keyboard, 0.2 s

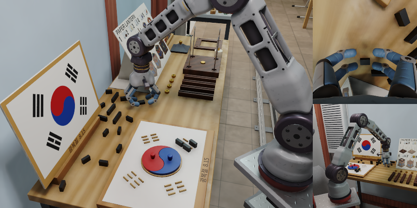R -54 650 957, 0 100 0, -96 0 -29, 34, tips 18 -25 131, 18 25 131, -18 24 131, -18 -25 131. Base. Camera 666, 0 57 82, 100 0 0

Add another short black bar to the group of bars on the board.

> f2 x1
